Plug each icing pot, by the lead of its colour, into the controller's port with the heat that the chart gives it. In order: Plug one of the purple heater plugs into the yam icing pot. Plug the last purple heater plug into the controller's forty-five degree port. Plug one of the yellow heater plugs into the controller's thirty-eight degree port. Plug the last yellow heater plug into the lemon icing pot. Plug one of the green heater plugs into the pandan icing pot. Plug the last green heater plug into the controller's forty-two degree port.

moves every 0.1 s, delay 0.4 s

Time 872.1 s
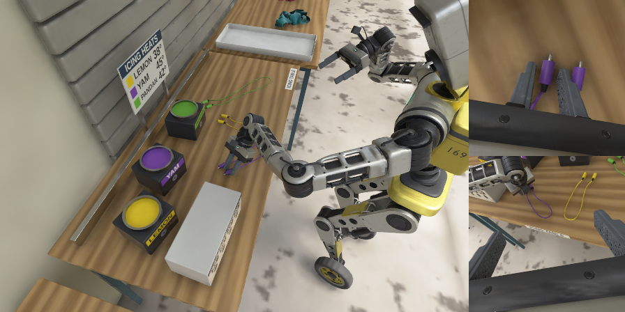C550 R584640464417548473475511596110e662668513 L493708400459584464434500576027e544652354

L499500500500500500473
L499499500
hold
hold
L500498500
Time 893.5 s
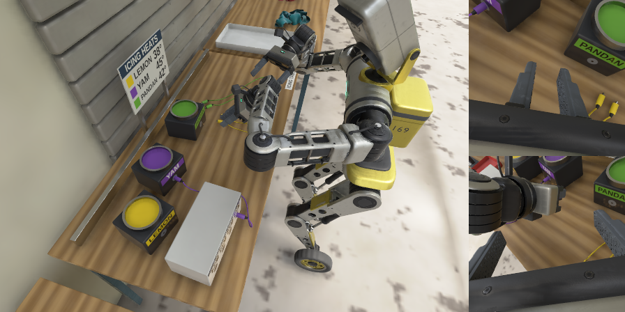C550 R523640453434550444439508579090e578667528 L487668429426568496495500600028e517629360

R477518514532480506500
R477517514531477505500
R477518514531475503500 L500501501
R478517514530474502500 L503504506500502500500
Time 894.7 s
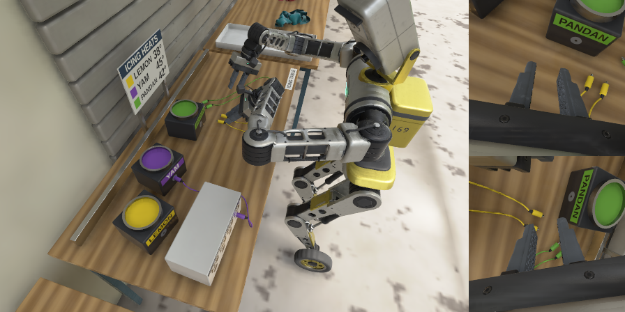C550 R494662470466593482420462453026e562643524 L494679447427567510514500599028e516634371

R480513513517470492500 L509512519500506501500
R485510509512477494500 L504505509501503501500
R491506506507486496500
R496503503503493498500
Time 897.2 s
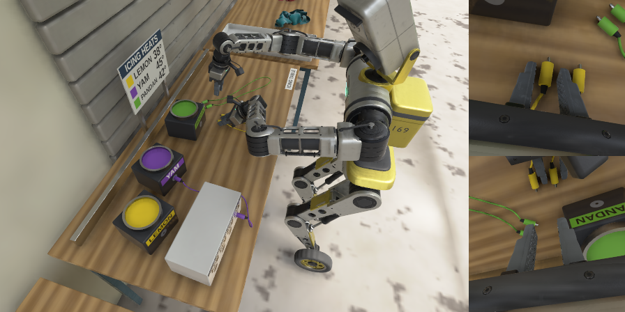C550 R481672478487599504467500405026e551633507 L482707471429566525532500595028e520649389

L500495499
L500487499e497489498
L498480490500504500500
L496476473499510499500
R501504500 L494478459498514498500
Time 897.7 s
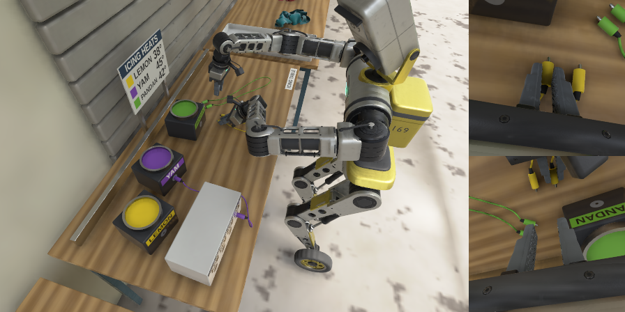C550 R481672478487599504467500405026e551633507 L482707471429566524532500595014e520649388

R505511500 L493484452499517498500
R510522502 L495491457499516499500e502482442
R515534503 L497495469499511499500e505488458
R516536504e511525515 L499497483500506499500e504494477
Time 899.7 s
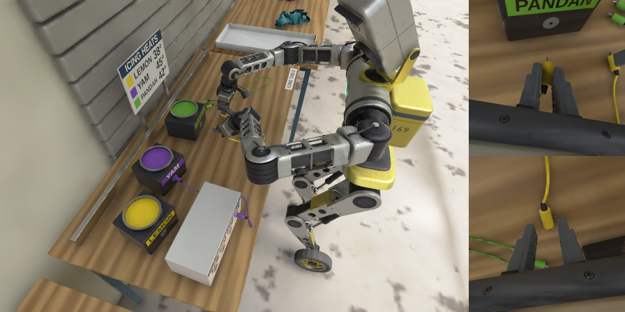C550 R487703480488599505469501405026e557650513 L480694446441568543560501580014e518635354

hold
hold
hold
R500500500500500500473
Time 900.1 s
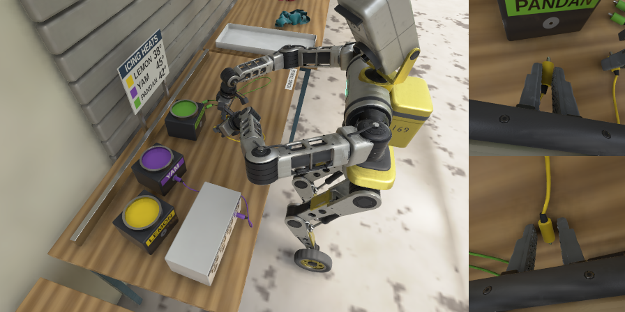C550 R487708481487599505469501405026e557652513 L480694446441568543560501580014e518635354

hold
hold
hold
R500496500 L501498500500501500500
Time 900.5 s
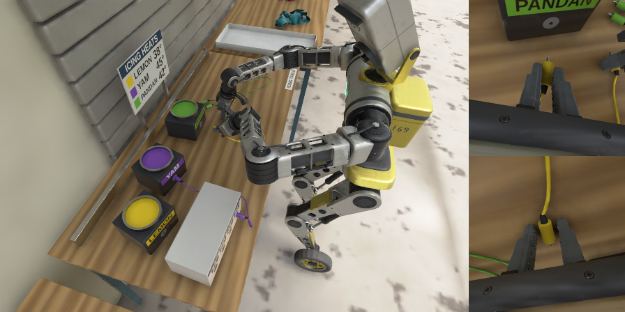C550 R487709481487599505469501405014e557652513 L480694446441568543560501580014e518635354

R500489500 L502494499500502499500
R503477503500503500500 L504487497500505499500
R509465508499509500500 L506479496499509499500
R515457514499517499500 L509471494499512499500
R522457520499524498500 L512465494500515499500e508472480
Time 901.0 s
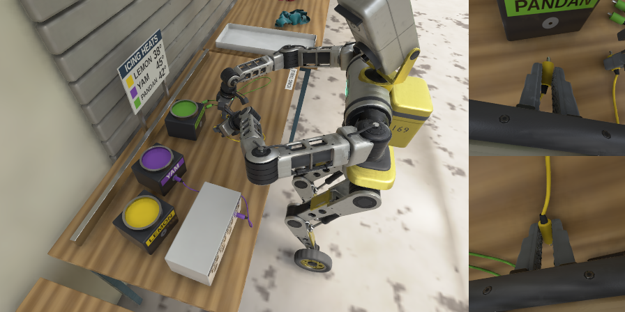C550 R487707481487599505469501405014e557651513 L480693446442569544561501580014e518635353

R526458522499527499500 L513463493500516499500
R527458523499529499500 L513462492500516500500
R527458524500529499500e514473522 L513461492500516500500
R526458524500529499500e516461523 L512461492501516500500
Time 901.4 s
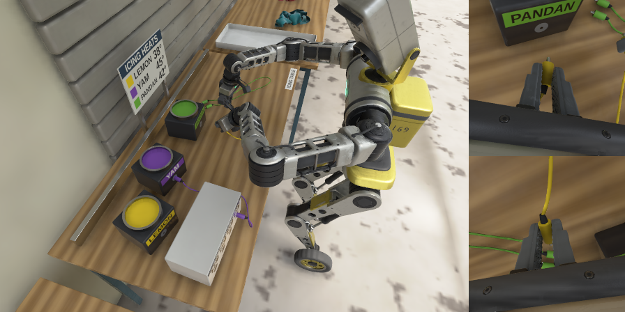C550 R493690486489599506448500415014e560645520 L484681444451569553573500568014e520626346

R527457524500529499500e519458520 L512462492501517500500e509493489
R527457523500529499500e521458517 L513462492502517500500e512491482
R526459523501528499500e522459514 L512464492502515500500
R525461522501527500500e524460511 L511468493502513501500
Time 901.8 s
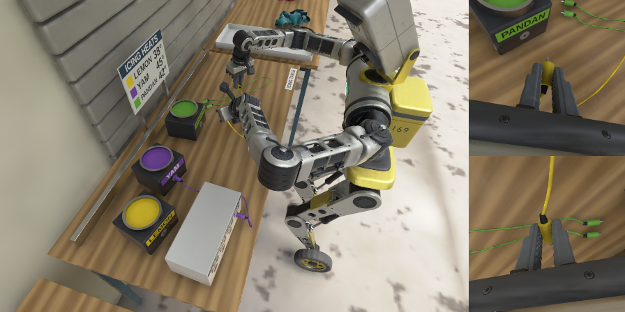C550 R505672497493599510417499444014e567634531 L489665440465569563587500549014e526616336

R521467518501523500500e521466507 L508476495502511501500
R514478512500515500500e515475503 L506484497502507501500
R507488507500508500500e509485501 L503492498501504500500
hold
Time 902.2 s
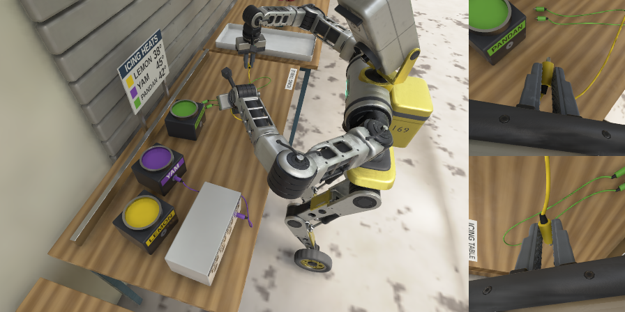C550 R516654507497599513402500483014e576616537 L495649437479567571596500528014e531614330

hold
R500500500
hold
hold
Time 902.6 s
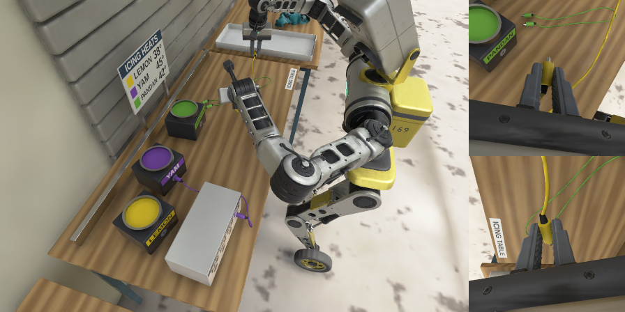C550 R520647510499599513400499498014e581609538 L496644436484566574598500521014e532614329

hold
hold
B498500502
B495500509
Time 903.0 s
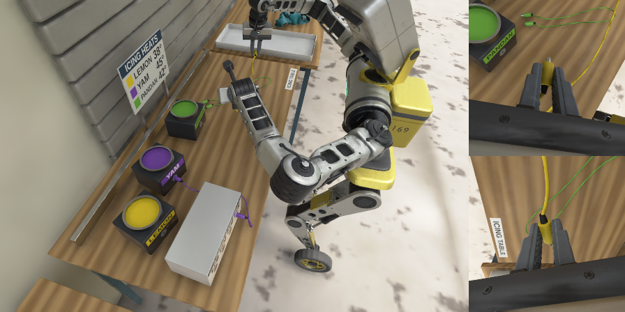C550 R520647510499599513400500498014e581609538 L496645436484566574598500521014e531614329

B492500520
R500500499 L500499499 B487500532
B483499542
R500499499 L501499499 B479499551
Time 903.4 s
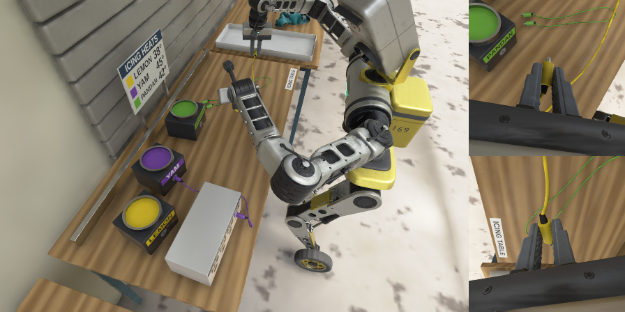C550 R520647509499599513400500497014e581609538 L497645435484566573598500522014e533614328

L501499499 B476499558
R500500499 B473499565
B471498571
B469497576
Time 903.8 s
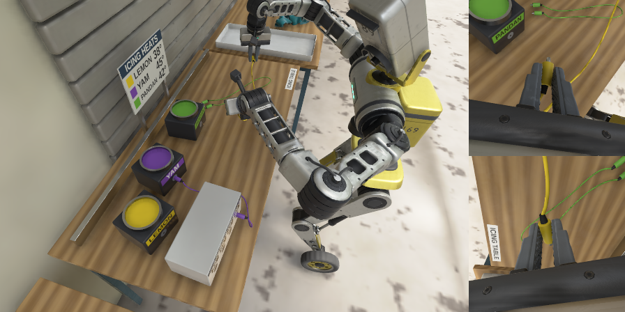C550 R517647495498599513401500485014e574609531 L503645418475566571594500534014e552614317

R500500500 L500500500 B468497578
B468498579
B468498579
B469498578
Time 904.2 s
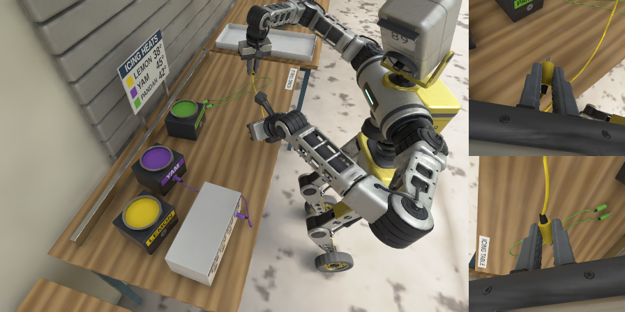C550 R516647470495599512407500464014e564609517 L519644392460566564585500553014e588614303

B470498574
B472498569
B474498563
B477499555
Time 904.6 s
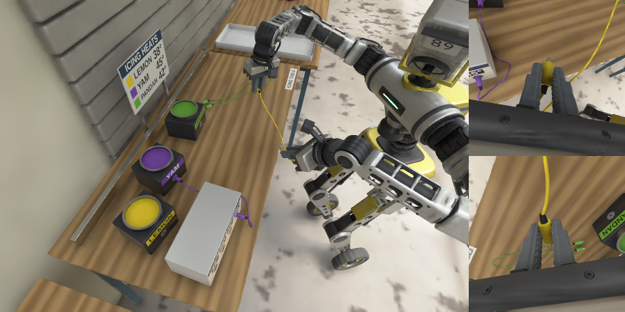C550 R521647442492599511418500443014e557609499 L542644367446566553570500571014e631614297

R500500501 B481499547
B485499538
R499500501 L499501501 B489500527
B493500516
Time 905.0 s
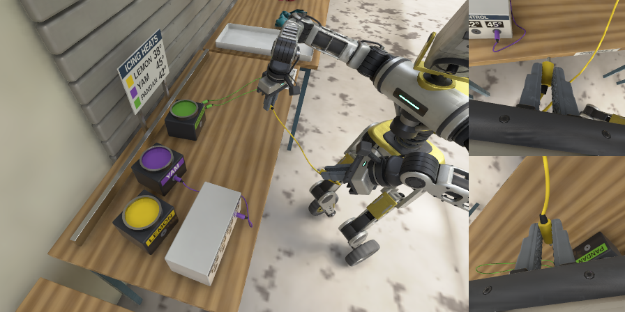C550 R530647421490599509430500428014e554609484 L566644352437566542555500583014e666614300

R499500501500501500500 L499500501 B498500507
B506500502
B516500502
B526500505
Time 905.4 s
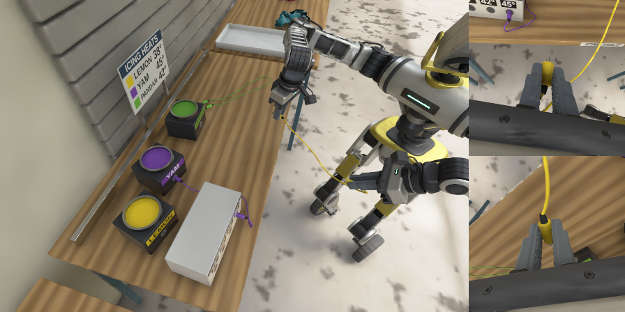C550 R536647413489599508437500422014e554609478 L577645347434566536547500588014e681614304

B535501508
B544501510
B551500512
B558500513
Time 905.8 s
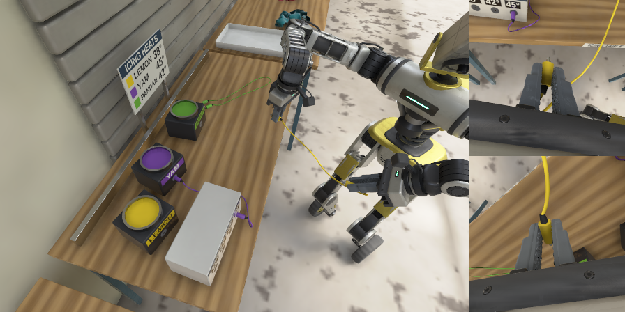C550 R531647408489599508437499422014e549609473 L573644343433566535547500588014e677614301

B563501514
B566501514
B567501515
B568501515
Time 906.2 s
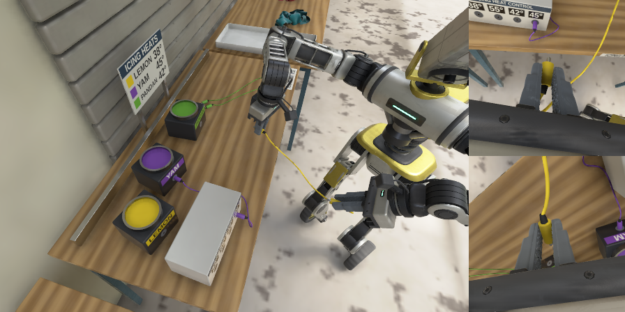C550 R514647392489599507440499420014e529609457 L558644327432566533544500590014e664614289

B567501515
B564501514
B559501513
B553501512
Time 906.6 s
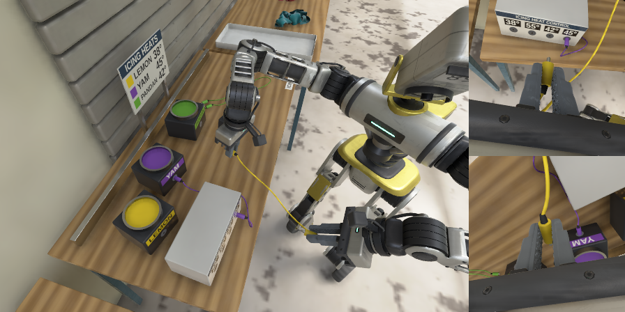C550 R492647368489599507443500418014e504609434 L539644306431566530540500592014e646614272

B547500510
B539500509
B529500507
B519500504
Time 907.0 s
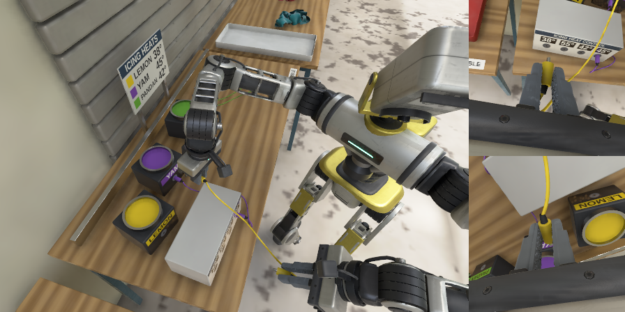C550 R473647346489599507447500415014e483609412 L522645285430566527536500593014e631614256

B509500502
hold
hold
hold
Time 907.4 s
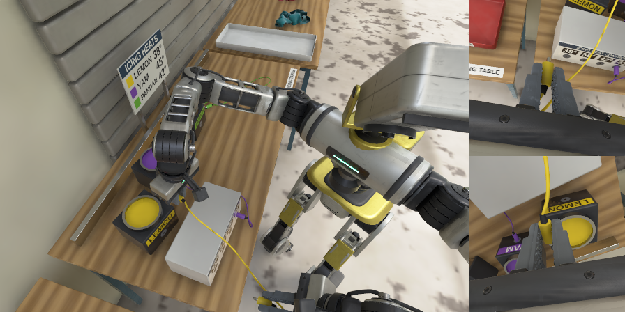C550 R463647334489599507448500414014e472609401 L514645275429566526534499594014e624614248

hold
hold
hold
hold
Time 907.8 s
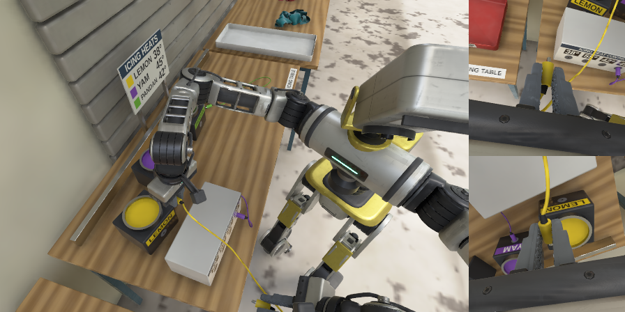C550 R463647334488599506449499414014e472609401 L514644275429566526534500594014e624614248

L499493503
L497484508
L493477521
L489476534
L485488544
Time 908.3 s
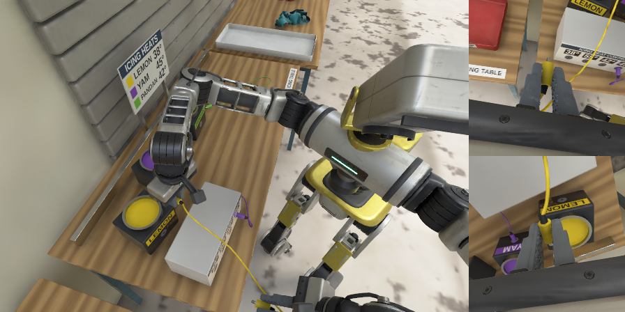C550 R463647334488599506449500414014e472609401 L514643275429566526534500594014e623614248

L484505548
L488527538e475490506
L493544524
L497554512
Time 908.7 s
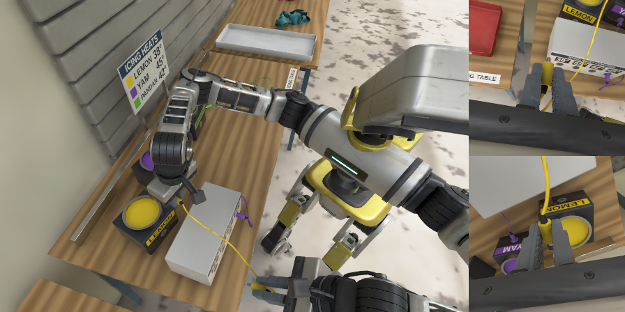C550 R463647334488599506449500414014e472609401 L510635285429566525534500594014e615607250

L499557505
L499557503
L499557504e486529496
L499555504e487533497
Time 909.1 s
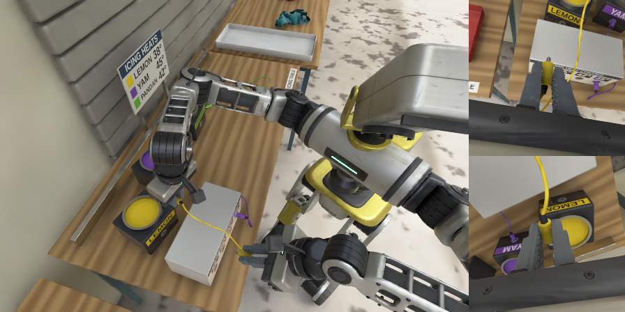C550 R463647334488599506449499414014e472609401 L505649300429566525534500594014e606607251

L499550503e489536498
L500538501e495530498
L500524501e498521499
L500511500e499511500
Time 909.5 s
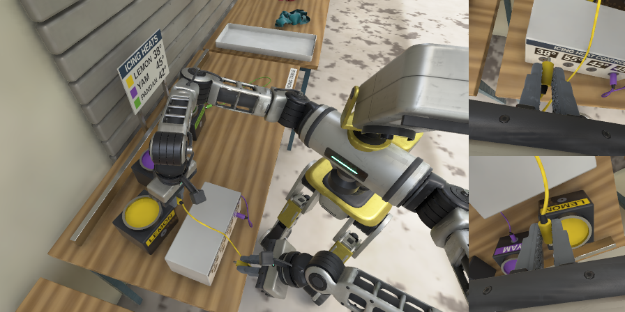C550 R463647334488599506449500414014e472609401 L504674301429566526534500594014e600620249

L500503500e498502501
hold
hold
L496505501
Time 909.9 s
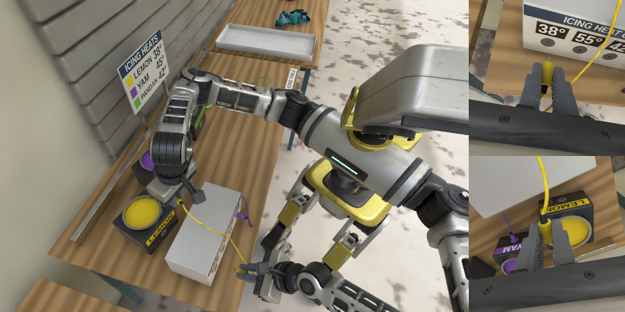C550 R463647334488599506449500414014e472609401 L504688302429566526534500594014e599629248

L491512503
L485519506499499499500
L482522506
L483518506
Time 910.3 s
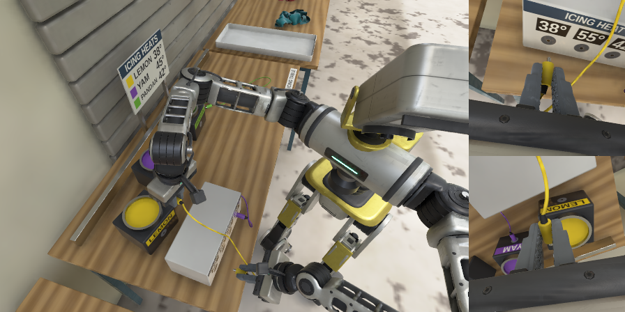C550 R463647334488599506449500414014e472609401 L504688302429566525534500594014e598630249

L487511505
L490505504e489502505
L492503503
L495502501
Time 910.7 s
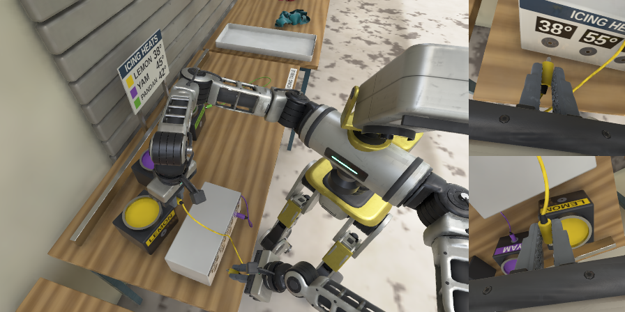C550 R463647334488599506449500414014e472609401 L497697304430567524533500594014e590636251

hold
hold
hold
hold
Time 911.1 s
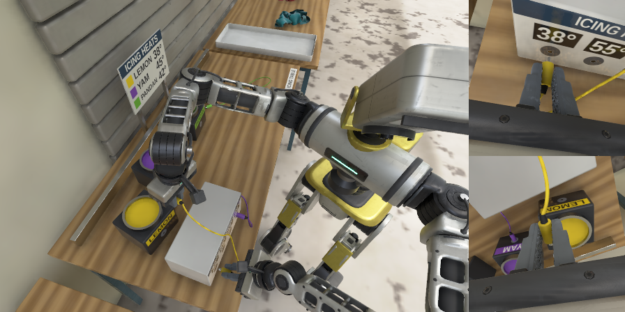C550 R463647334488599506449500414014e472609401 L493699306430567524533500595014e586637253

L499500501
L497500502
L495500502501500500500
L495499502
L495499502
L494500502
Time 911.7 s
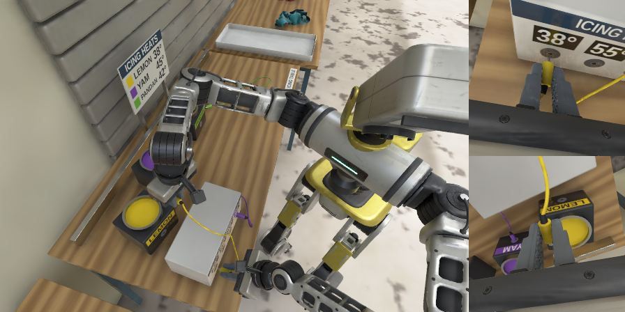C550 R463647334488599506449500414014e472609401 L492699306430567524533500594014e586638253

L494500502
L493500503
L492500503
L490500503
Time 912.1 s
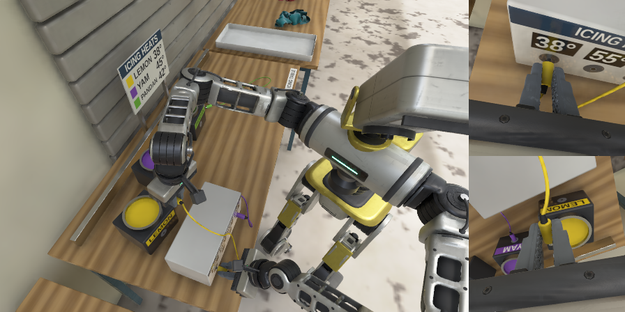C550 R463647334488599506449500414014e472609401 L491699307430567525533500595014e584637254

L490500503
L499500500500500500500
L500500500500500501500
hold
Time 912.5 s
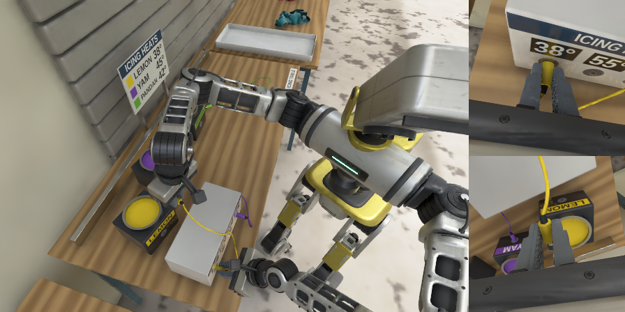C550 R463647334488599506449499414014e472609401 L489699307430567525533499595014e583637255

L499500501
hold
hold
L500500501
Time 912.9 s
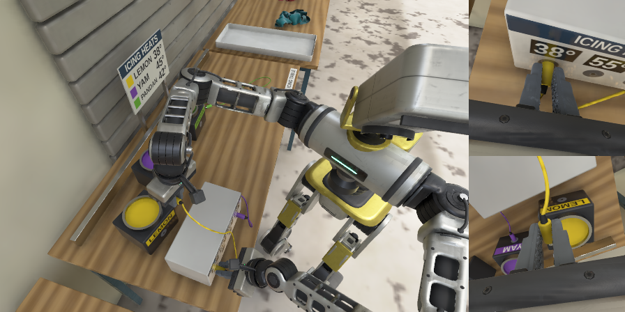C550 R463647334488599506449500414014e472609401 L489699307430567524533500595014e583637255

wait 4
L501500500500500501515
L501500500500500501513
L500500500500500500500
hold
R499504500 L501496499
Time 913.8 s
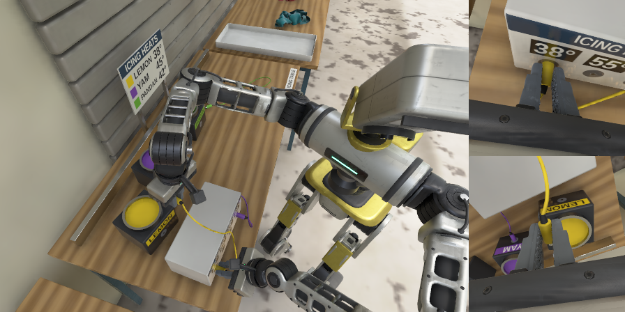C550 R463647334488599506449500414014e472609401 L489699307430567524533500595016e583638255

R497511500 L504489498
R494524501 L505476497
R490539501e498507503 L505461498e506468496
R488548501e495519504 L502452500e504460500
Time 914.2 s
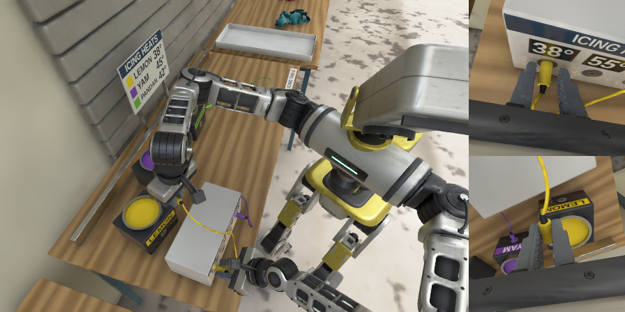C550 R463647334488599506449499414014e471609401 L490699308430567524533500594027e584638254

R487549502 L497450501e502460502
R489543502 L494457501e499468505
R493529501 L496470502
R496516500 L498483501
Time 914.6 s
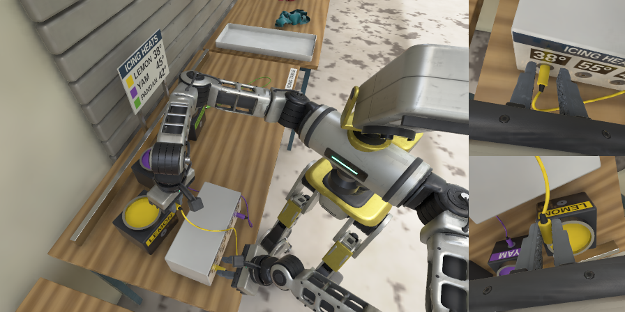C550 R460660334488599507448500414014e470615402 L492686307429566524533500595027e586626253

R498506500
L499499500
hold
hold
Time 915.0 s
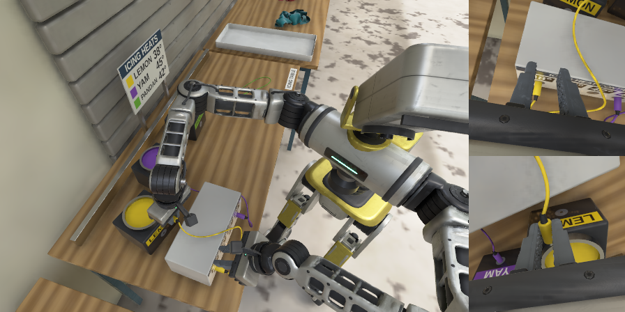C550 R456676334489599507449500414014e469621403 L490670307429567524533500595027e586616254

hold
R495501496501499500500
R490503492
R489509491
R490515493500500501500
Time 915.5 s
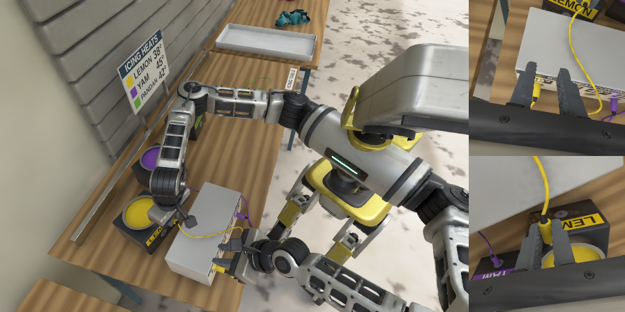C550 R456677334488599506449500414014e469621403 L490669307429567524533500595027e586616254

R494520496
R498522498
R500523500
R500524501
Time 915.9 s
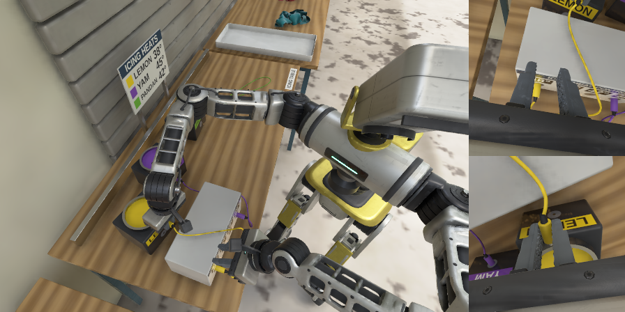C550 R452679331489599507449500414014e469623398 L490669307429567524533500595027e586616254

R499525502501500500500
R499524501
R500520501
R500516501
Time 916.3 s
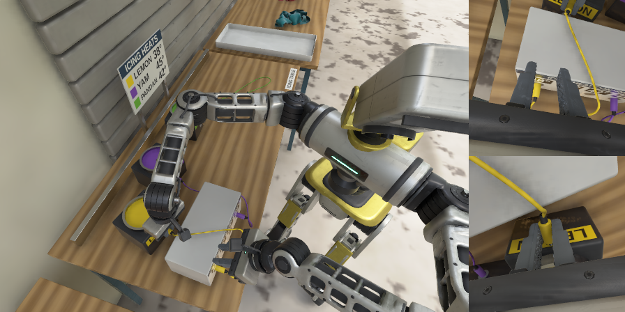C550 R451688330488599507449500414014e469627398 L490669307429566524533500595027e586616254

R500513501
R500511500
R500507500 L500500500
hold
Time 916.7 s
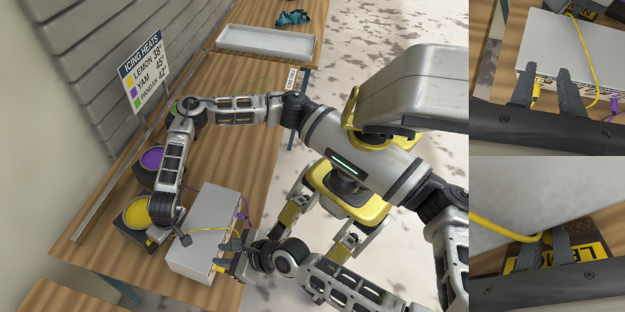C550 R451697331488599507449500414014e469630397 L490669307429567524533500595027e586616254

hold
hold
hold
R499501500
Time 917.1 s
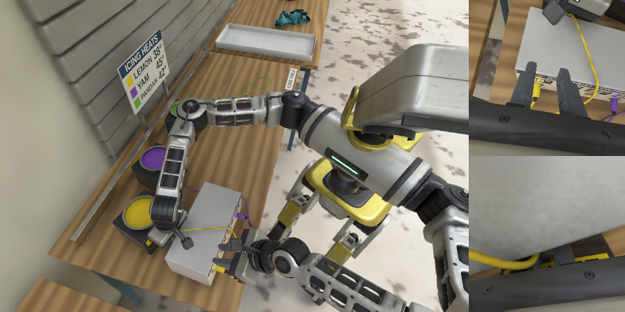C550 R451700331488599508449501414014e469631397 L490669307429567524533500595027e586616254

R497501501
R496501502
R495501503
R495501503
R494501503
R494501503500501501500
R493501504
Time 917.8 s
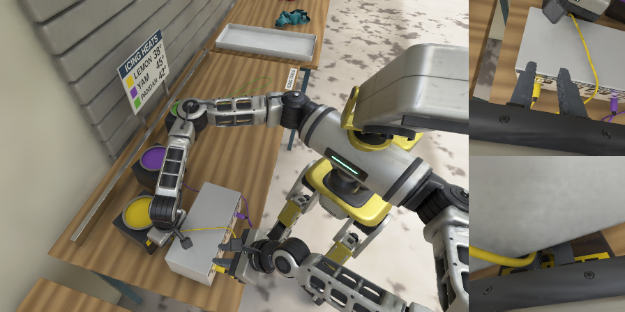C550 R450700331488599508449501414014e469632397 L490669307429567524533500595027e586616254

R492501504
R490501505
R489501506
R488501506
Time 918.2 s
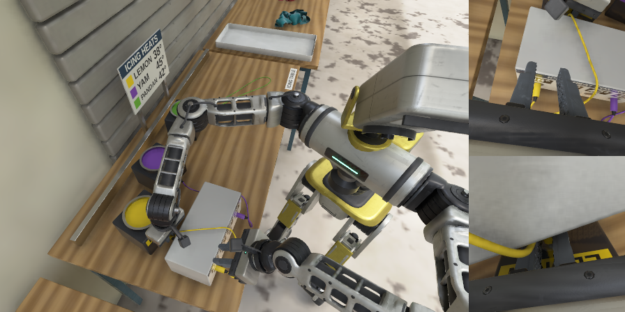C550 R449700332489599507449500414014e468632398 L490669307429566524533500595027e586616254

R489501506
R499501500500500501500
hold
hold
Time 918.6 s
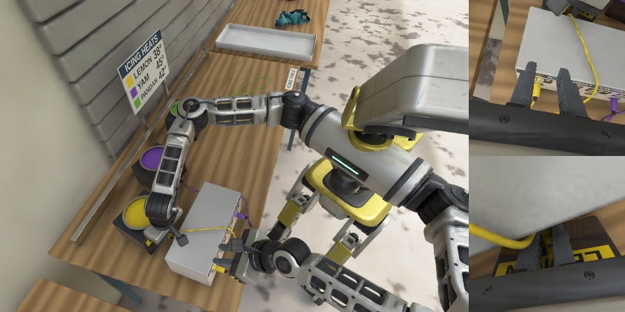C550 R448700333489599507449501414014e468632398 L490669307429566524533500595027e586616254

hold
hold
hold
R499501500500500501500
